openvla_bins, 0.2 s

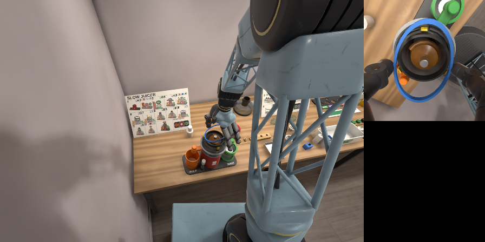R 181 54 848, 0 64 77, 66 58 -48, 86, tips 0 -59 176, 30 105 171, 0 51 178, -30 104 171. Base. Camera 985, 0 -65 -76

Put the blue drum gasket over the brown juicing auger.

126 135 132 128 128 128 114 128 129 128 128 128 128 128 127 128 128 128 128 128 128 128
